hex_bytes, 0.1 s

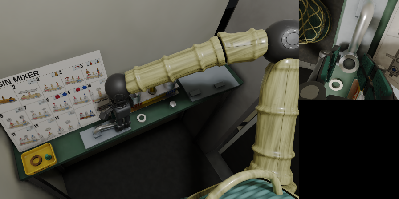R -52 787 401, 0 100 0, -47 0 88, 49. Base. Camera 832, 7 84 54, 100 -8 0

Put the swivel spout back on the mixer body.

7FF7F9808800800800C62800800800
